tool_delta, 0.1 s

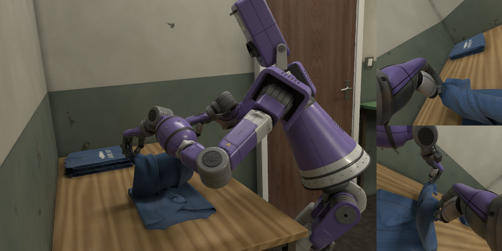R -25 346 1270, -33 94 0, -94 -33 -1, 0, tips 18 42 123, 21 58 126, 4 54 125, -13 50 121. L -235 358 1205, -26 95 17, 81 31 -51, 0, tips 16 -43 122, 20 -58 125, 4 -58 125, -13 -53 122. Base. Camera 1361, -1 21 98, 100 7 0

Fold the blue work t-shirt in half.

R521486514504502494500t499517493i499485494m501495497r500501500 L488520512496498496500t501487494i500511496m500506497r500500500 B500500500
